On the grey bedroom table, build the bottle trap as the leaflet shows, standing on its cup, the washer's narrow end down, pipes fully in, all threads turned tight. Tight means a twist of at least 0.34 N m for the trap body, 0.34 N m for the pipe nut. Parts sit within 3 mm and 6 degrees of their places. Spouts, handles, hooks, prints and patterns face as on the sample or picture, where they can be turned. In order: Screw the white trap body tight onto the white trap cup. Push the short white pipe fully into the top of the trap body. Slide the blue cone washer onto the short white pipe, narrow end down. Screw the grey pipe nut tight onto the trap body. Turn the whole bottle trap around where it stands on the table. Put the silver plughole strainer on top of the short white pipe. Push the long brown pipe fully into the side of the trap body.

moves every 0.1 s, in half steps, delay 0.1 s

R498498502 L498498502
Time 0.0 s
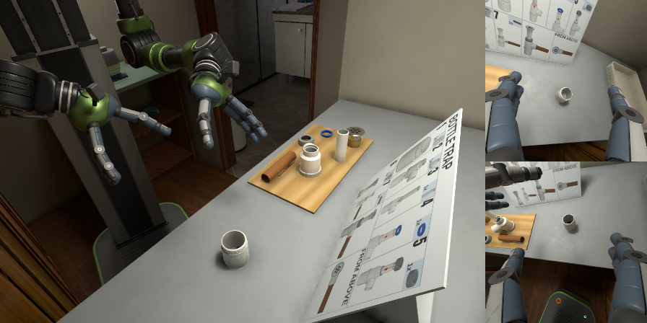C536 R441570371565571472450512414126t500425646i512574647m488574647e329548422 L489570376540561431438462431126t500575645i512426647m488426647e416549486

B504501500
B513503500
B526506501
B538510501
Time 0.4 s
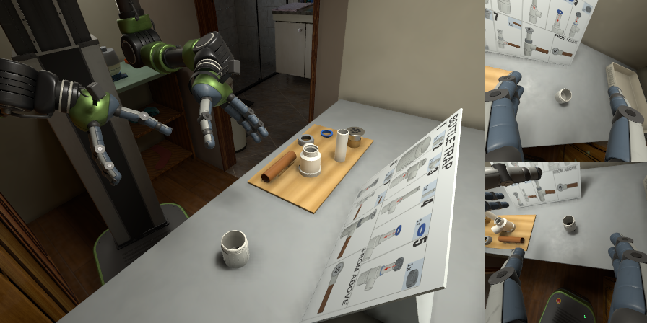C536 R443570369565571472450512414126t500425646i512574647m488574647e330548421 L490569374540560431438462431126t500575645i512426647m488426647e417549485

B547512501
R508506492 B552513501
B554513502
B551513501
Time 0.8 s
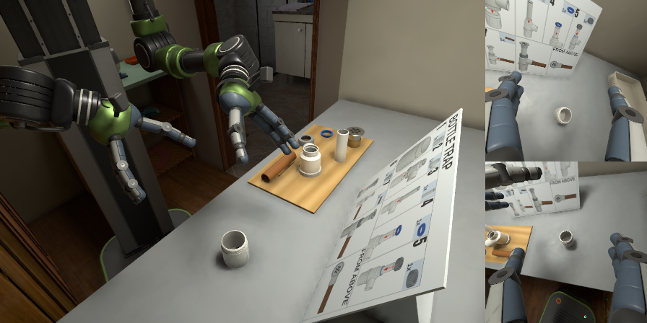C536 R459571355565571473451512414126t500425646i512574647m488574647e344548408 L507570360540561431438462431126t500575645i512426647m488426647e431549473

B544511501
B533508501
B521505501
hold
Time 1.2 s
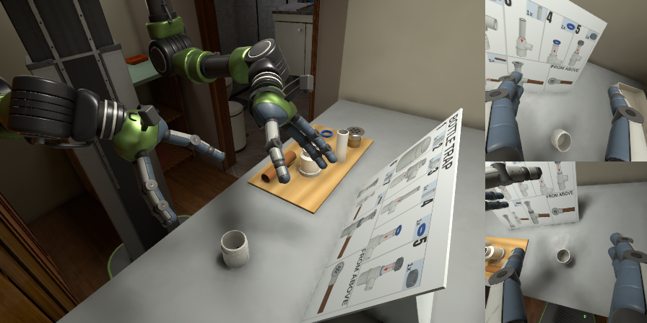C536 R473571343565571473451512414126t500425646i512574647m488574647e358548395 L520571348540561432439462431126t500575645i512426647m488426647e444549460

hold
hold
hold
hold
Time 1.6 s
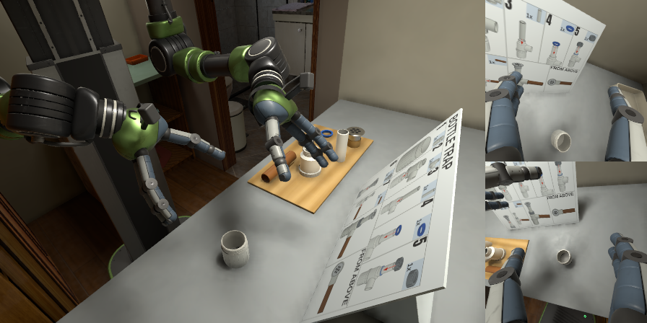C536 R472570344565571473451512414126t500425646i512574647m488574647e359549394 L519570349540560431438462431126t500575645i512426647m488426647e446549459

hold
hold
hold
hold
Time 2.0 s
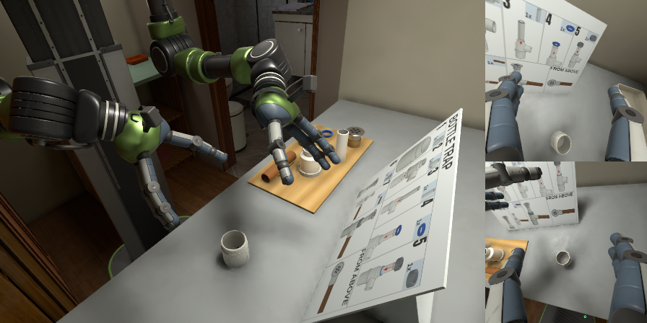C536 R473571342565571473451512414126t500425646i512574647m488574647e360548394 L520571348540561431438462431126t500575645i512426647m488426647e446549458

hold
hold
hold
Rt500501500i500499500m500499500 L500500502t500499500i500501500m500501500
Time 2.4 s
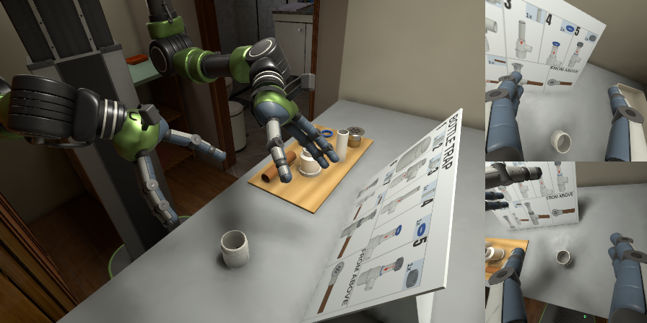C536 R472570343565571473451512414126t500425646i512574647m488574647e360548394 L520570348540561431438462431126t500575645i512426647m488426647e446549458

R498500502496498500500t500509500i500491500m500491500 L501502510502498502500t500491500i500509500m500509500
R498502504492496502500t500512500i500488500m500488500 L503506522506494506500t500488500i500512500m500512500
R498504508482494503500t500511500i500489500m500489500 L506514542509490512500t500489500i500511500m500511500
R498508508474490507500t500510499i500490499m500490499 L511524561515484517500t500489500i500511500m500511500
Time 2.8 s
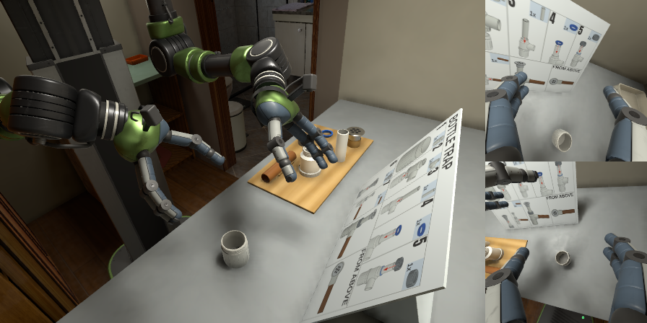C536 R473571343565571472452509413112t500435646i512564647m488564647e359548394 L521571350540563433441462429113t500566646i512436647m488436647e446549459

R498510508466488508500t500511500i500489500m500489500 L516532579519480523500t500489500i500511500m500511500
R500512508462486508500t500511500i500489500m500489500 L519538591523476527500t500489500i500511500m500511500
R499514510458484508500t500512500i500489500m500489500 L523540599525474529500t500489500i500511500m500511500
R499516510457482510500t500508500i500494500m500494500 L523542601527472529500t500489500i500511500m500511500
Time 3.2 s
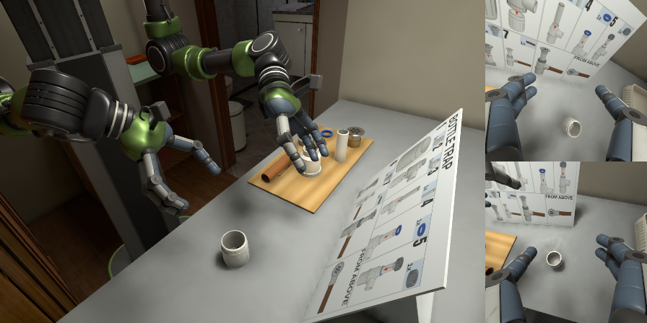C536 R473573344564567462458489410088t500447646i512552647m488552647e358549395 L524577364538575445455463419088t500553646i512448647m488448647e443549461

R498516510457482510500t500501500i500498500m500498500 L523540601527472529500t500489500i500511500m500511500
R498514510457482510500t500506500i500495500m500495500 L521542601527472529500t500489500i500511500m500511500
R498514510457482510500t500518498i500485499m500485499 L523542601527472529500t500496500i500503500m500503500
R499514510457482510500t500505500i500496500m500496500 L523542599527472529500t500485497i500512498m500512498
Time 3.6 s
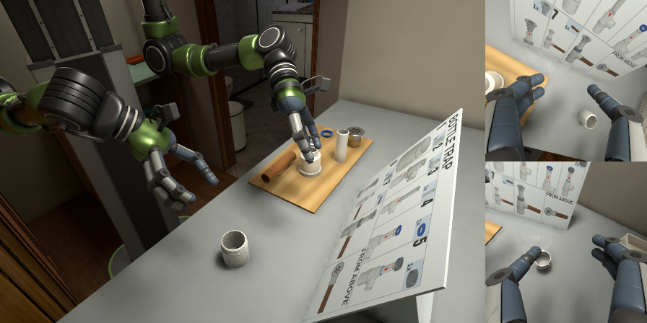C536 R473575345565560453470464412075t500454646i512546647m488546647e356549397 L527585382530588464475470408063t500541646i512460647m488460647e441549462

R498516510457482510500t500496500i500502500m500502500 L523540599527474529500t500497499i500502499m500502499
R498516508459480510500 L523542599526474531500t500485497i500512498m500512498
R498516508459480510500t500494500 L523542601526474531500t500504501i500498501m500498501
R498514508459480510500 L523542599527472529500
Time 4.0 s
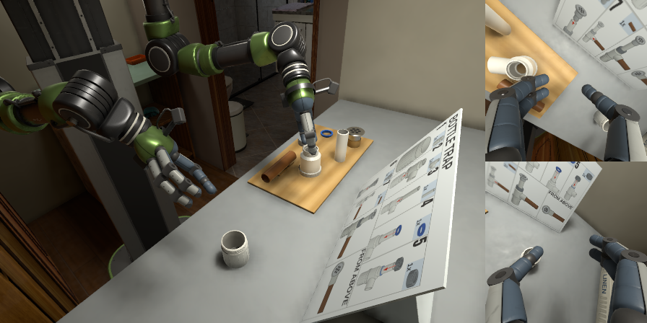C536 R473578347568551447482441421072t500455646i512544647m488544647e354549398 L531593399518597482495482402045t500530644i512468645m488468645e443549461

R498516510459480512500 L521540591525474527500
R498514508459480512500 L520540581521478523500
R498514508459478512500 L513536559515484517500
R498514508459478512500 L506530538511490511500
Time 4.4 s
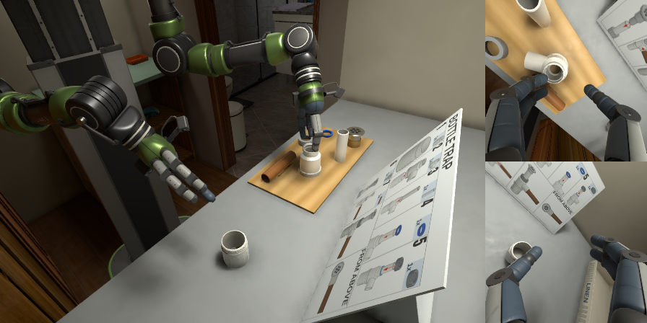C536 R473581348571542444496423437074t500454646i512545647m488545647e352549399 L535600415503600496511496401055t500537645i512464647m488464647e448549459

R498516508459478512500 L501518516
R496514508461478512500
R496514506461476512500
R496514508463476514500
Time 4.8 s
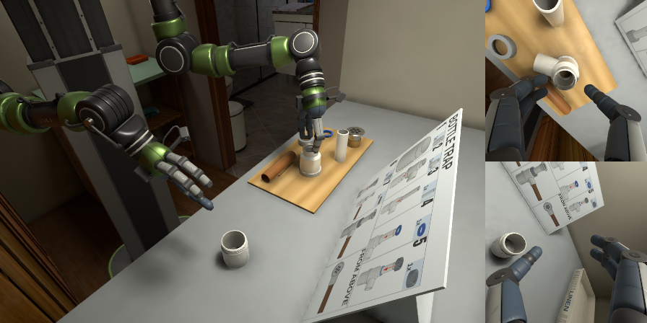C536 R473583349576534444509410457074t500454646i512545647m488545647e351549400 L536603418500600500514500401055t500537645i512464647m488464647e450549459

R496514506463476514500
R498514508463476514500 L498498502
R498514506463474516500
R498514506463474516500
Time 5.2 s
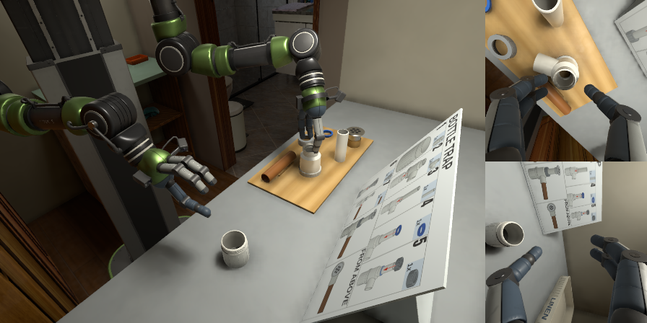C536 R473586350582528450523404484074t500454646i512545647m488545647e349549400 L536603419500600500514500401055t500537645i512464647m488464647e450549459

R498512506465474516500
R498512506465474518500
R498510506465474518500
R498510506465474518500
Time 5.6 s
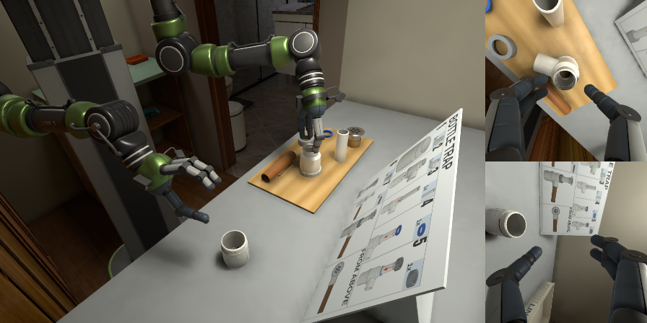C536 R473588351586528457533406506074t500454646i512545647m488545647e348549400 L536603419500600500514500401055t500537645i512464647m488464647e450549459

R498510506467474518500
R498512506467474520500
R496512504469472520500
R498510504469472520500
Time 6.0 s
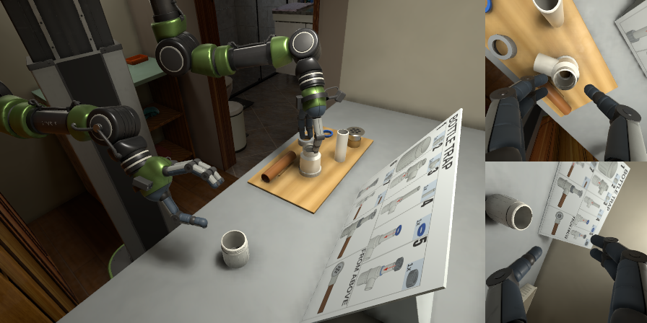C536 R473590352589530465541414530074t500454646i512545647m488545647e348549400 L536603419500600500514500401055t500537645i512464647m488464647e450549459

R498510504469472520500
R498510506467474522500
R498510506467474522500
R498510506467474522500
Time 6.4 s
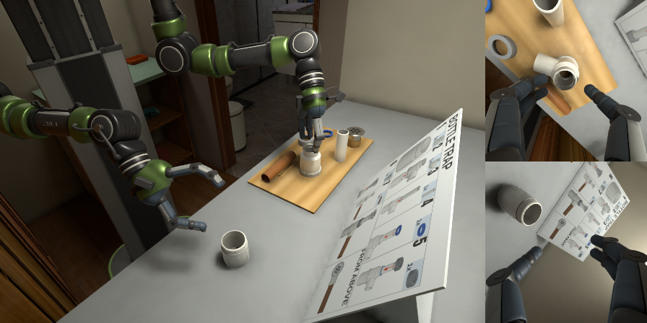C536 R473592353590536474544427552074t500454646i512545647m488545647e348549400 L536603419500600500514500401055t500537645i512464647m488464647e450549459

R498510504469472520500
R500510506469472520500
R500510506469472522500
R500510506469474522500
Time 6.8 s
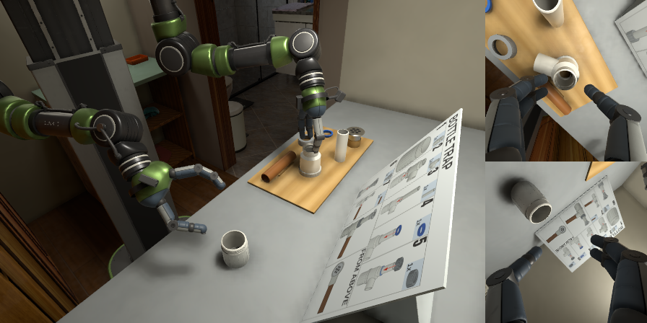C536 R473595354588544482542447574074t500454646i512545647m488545647e349549400 L536603419500600500514500401055t500537645i512464647m488464647e450549459

R498510506469474522500
R498508506469474522500
R498508506469474522500
R500508506469474522500
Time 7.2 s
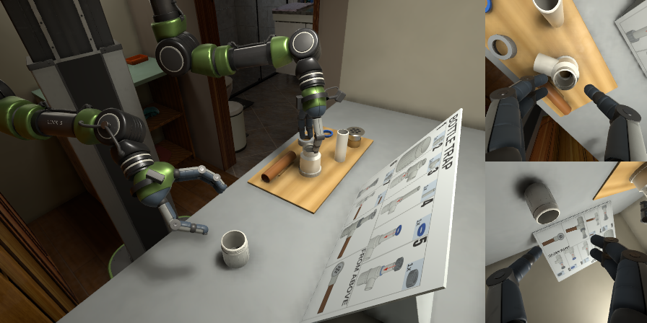C536 R473597355584553487534468588074t500454646i512545647m488545647e350549400 L536603419500600500514500401055t500537645i512464647m488464647e450549459

R500510506469474522500
R500510506469472524500
R500510506469472524500
R500508506469474524500
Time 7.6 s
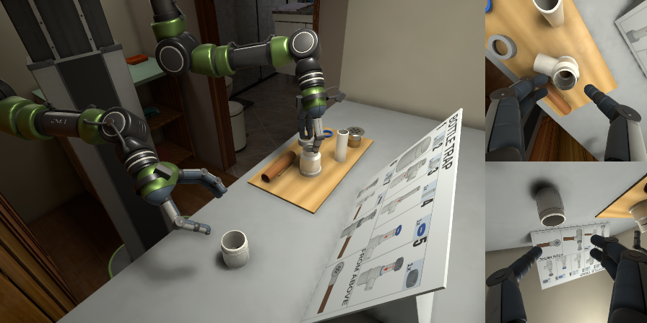C536 R473599356578561489524487596074t500454646i512545647m488545647e351549400 L536603419500600500514500401055t500537645i512464647m488464647e450549459

R500508506471474523500
R500508506471474523500
R500510506471474525500
R500510506469474524500
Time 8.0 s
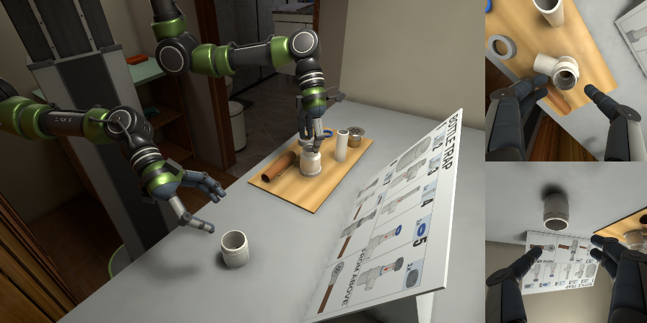C536 R474601357571570489509507599074t500454646i512545647m488545647e352549399 L536603419500600500514500401055t500537645i512464647m488464647e450549459

R500510506469474524500
R500510508469474524500
R500510508469474524500
R500510508469474524500
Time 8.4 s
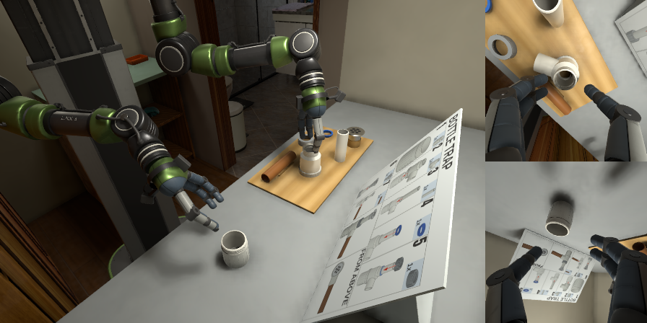C536 R474603358561578485491526596074t500454646i512545647m488545647e354549399 L536603419500600500514500401055t500537645i512464647m488464647e450549459

R500508506469474524500
R500510508469476522500
R498510508469476522500
R498512508467476522500
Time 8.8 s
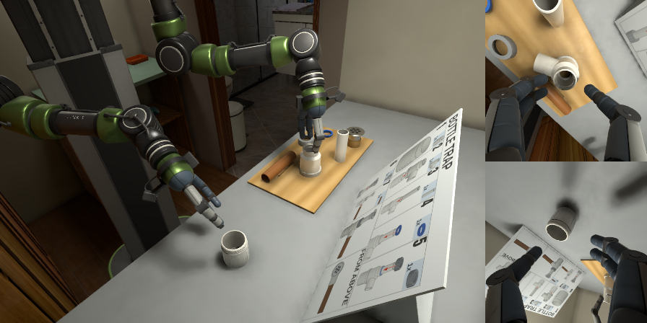C536 R474605359552583479472540587074t500454646i512545647m488545647e356549399 L536603419500600500514500401055t500537645i512464647m488464647e450549459

R500510508467476524500
R500510508467476524500
R500510508467476522500
R500510508467476522500
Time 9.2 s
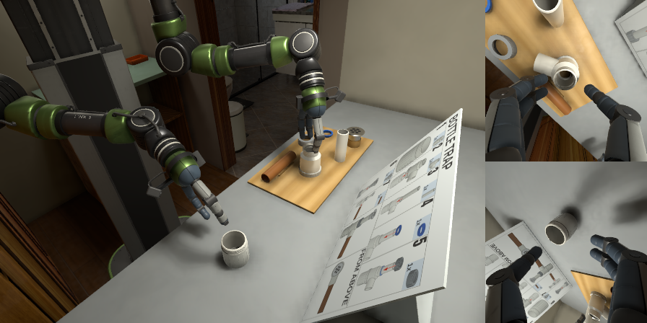C536 R474607360544584469454551572074t500454646i512545647m488545647e357549399 L536603419500600500514500401055t500537645i512464647m488464647e450549459

R500512508467476522500
R500510508467476522500
R498512508467476522500
R498512508465478522500
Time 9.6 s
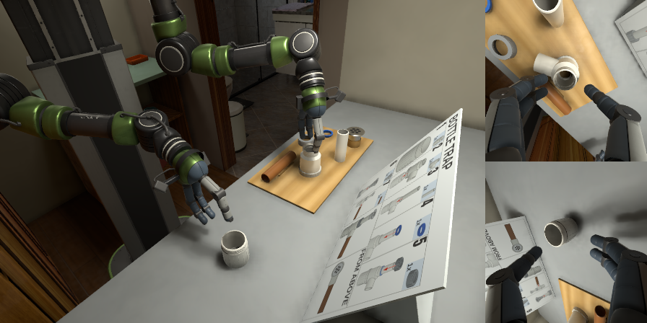C536 R474609361538583458437556554074t500454646i512545647m488545647e359549399 L536603419500600500514500401055t500537645i512464647m488464647e450549459

R500512508465478522500
R500512508465478522500
R500510506465476522500
R498510508465476520500
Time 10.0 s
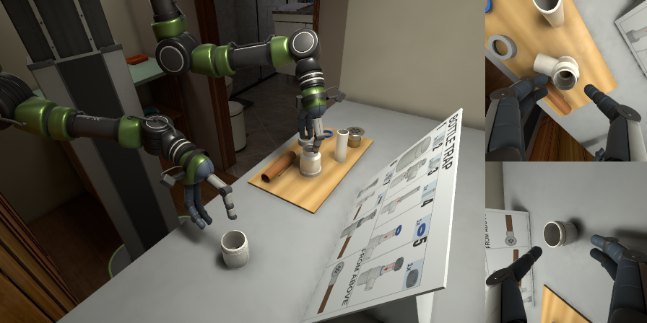C536 R474611362533577446423556532074t500454646i512545647m488545647e361549399 L536603419500600500514500401055t500537645i512464647m488464647e450549459

R498512508465478520500
R496512508465478520500
R498512508465478520500
R498512508467478520500
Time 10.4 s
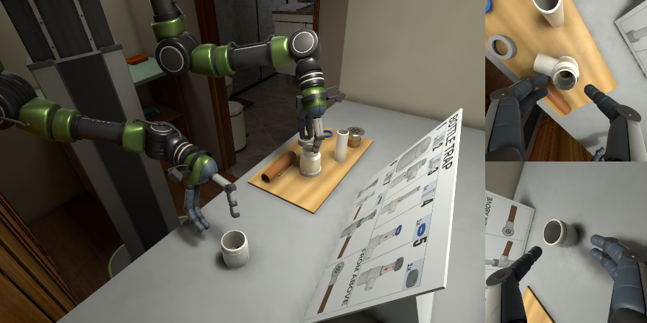C536 R474613363532568434414550510074t500454646i512545647m488545647e362548399 L536603419500600500514500401055t500537645i512464647m488464647e450549459

R498508506477486515500
R498504502488492507500
hold
hold
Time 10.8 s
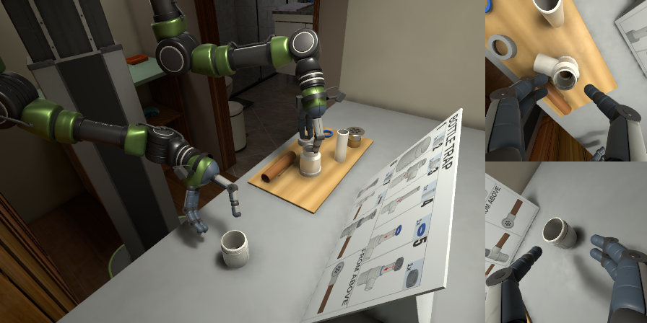C536 R474615363532562428410543496074t500454646i512545647m488545647e363548400 L536603419500600500514500401055t500537645i512464647m488464647e450549459

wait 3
R496498502
L496496500
hold
hold
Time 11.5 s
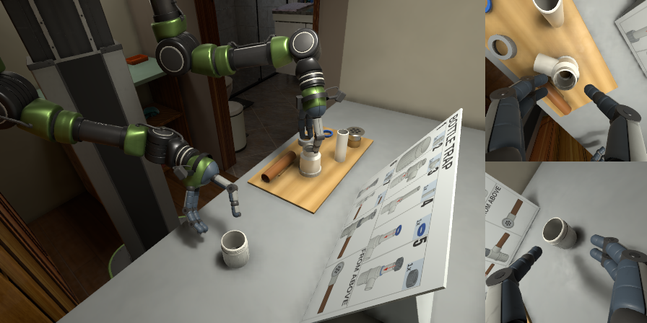C536 R474615363533562429410543496074t500454646i512545647m488545647e363548400 L536603419500600500514500401055t500537645i512464647m488464647e450549459

hold
R498502502488492505500
R498508504475486513500
R498512506467480518500
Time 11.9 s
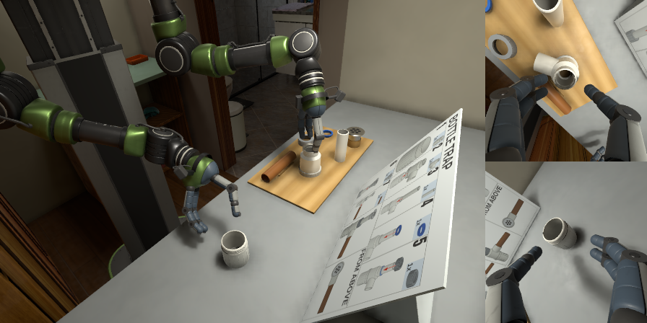C536 R474615364533560427409541493074t500454646i512545647m488545647e363548400 L536603418500600500514500401055t500537645i512464647m488464647e450549459

R500514506465478520500
R500514504465478522500
R500514502465478522500
R500516500465478520500
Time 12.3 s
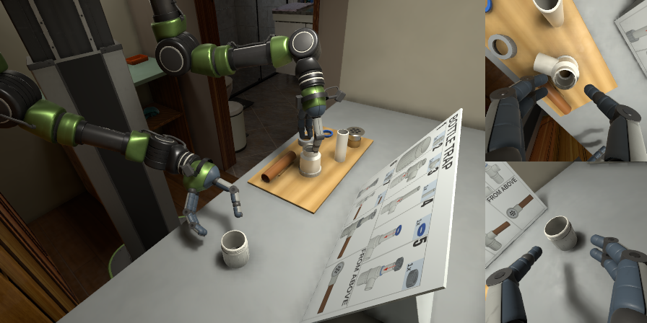C536 R474617364536548420407526474074t500454646i512545647m488545647e365548400 L536603418500600500514500401055t500537645i512464647m488464647e450549459

R500516498465478520500
R502516494467478518500
R504514492471482517500
R505512488479486513500
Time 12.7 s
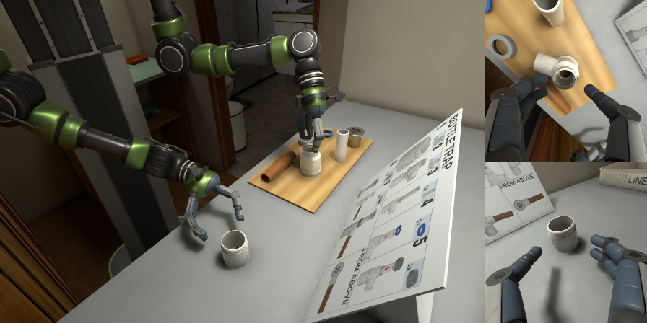C536 R475620364542536416409508458074t500454646i512545647m488545647e368548400 L536603418500600500514500401055t500537645i512464647m488464647e450549459

R507510486486490507500
hold
R500502494498498502500
hold
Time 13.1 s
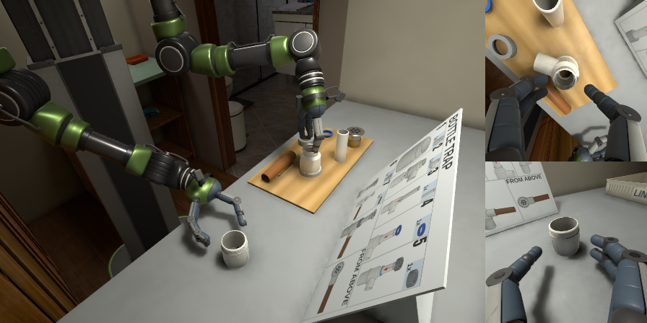C536 R476621361545531416412500453074t500454646i512545647m488545647e371547399 L536603418500600500514500401055t500537645i512464647m488464647e450549459

hold
hold
R500502494 L498506502
R507508486 L500514502
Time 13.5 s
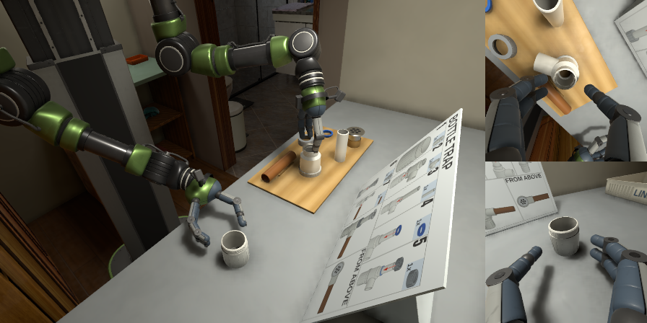C536 R476621361545531416412500453074t500454646i512545647m488545647e371547399 L536603419500600500514500401055t500537645i512464647m488464647e450549459

R513512477 L500526502
R518514469 L502532502t500496500i500504500m500504500
R518516465 L500532502t500495500i500505500m500505500
R518514463500500498500t500504500i500496500m500496500 L498526502t500495500i500505500m500505500
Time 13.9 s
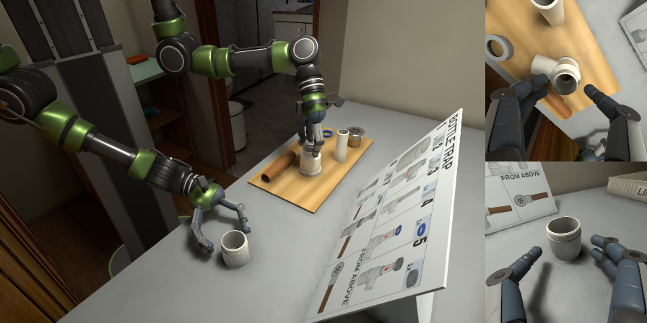C536 R479624357545531416412500453074t500454646i512545647m488545647e376546399 L536608419500600500514500401053t500535645i512466647m488466647e450549459

R516512469t500505500i500495500m500495500 Lt500495500i500505500m500505500
R511508477 L496506502t500495500i500505500m500505500
R505504486t500505500i500495500m500495500 Lt500495500i500505500m500505500
Rt500505500i500495500m500495500 Lt500495500i500506500m500506500
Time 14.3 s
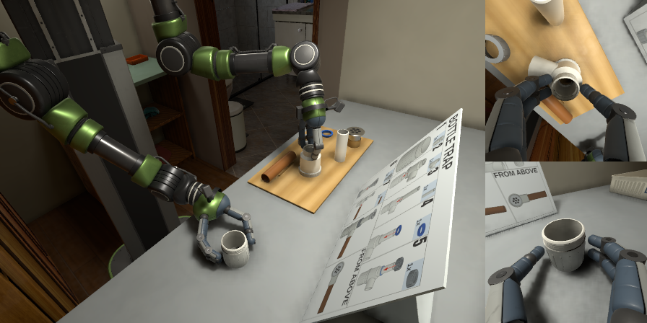C536 R482626352545531416412501453065t500458646i512541647m488541647e385543396 L536611419500600500514500401041t500529645i512471647m488471647e450549458

Rt500505500i500495500m500495500 Lt500495500i500506500m500506500
Rt500505500i500495500m500495500 Lt500499500i500501500m500501500
Rt500505500i500495500m500495500 Lt500487496i500509497m500509497
Rt500505500i500495500m500495500 Lt500475490i500518493m500518493
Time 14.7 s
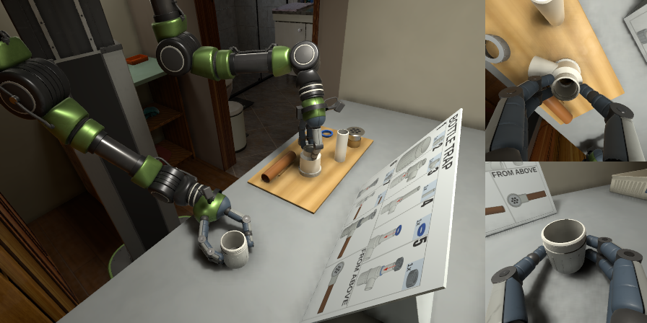C536 R482626351545531416412500453055t500463646i512535647m488535647e386542396 L536611419500600500514500401037t500528646i512474647m488474647e450549458

Rt500501500i500499500m500499500 Lt500467484i500526490m500526490
Rt500513497i500491498m500490498 Lt500469486
Rt500526492i500481495m500481495 Lt500470486i500526490
Rt500534487i500473492m500473492 Lm500526490
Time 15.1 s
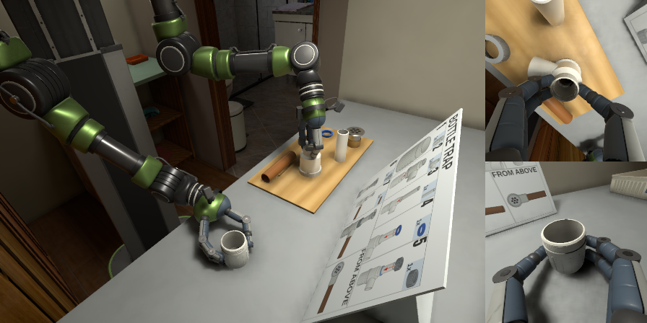C536 R482626351545531416412500453051t500465645i512534647m488534647e386542396 L536611419500600500514500401032t500524644i512475646m488475646e450549458

hold
Rt500532488i500472492m500472492 L498496500
R498500502 L496486498
L492474494
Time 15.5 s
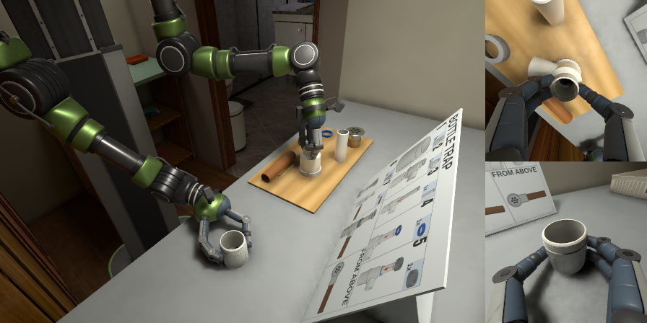C536 R482626351545531416412500453049t500467644i512534646m488534646e386542396 L536611419500600500514500401032t500524644i512475646m488475646e450549458

R498502500 L479462479
R496504500 L464454458
L443456431
L428462410
